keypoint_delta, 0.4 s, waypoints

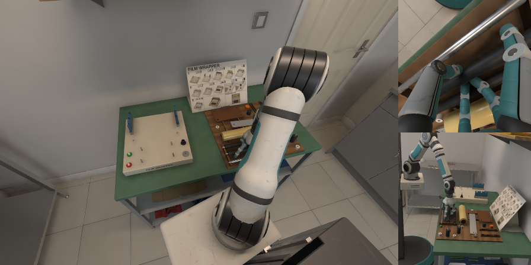R 279 778 527, -1 100 3, -25 -4 97, 21, tips 0 -19 146, 90 -30 144, 10 15 146, -10 15 146, -89 -29 145. Base. Camera 819, 0 77 64, 100 0 0

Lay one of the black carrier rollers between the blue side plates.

R498418498496500521503500492t500518489i499501501m493485491r507486492l500500500 B500500500
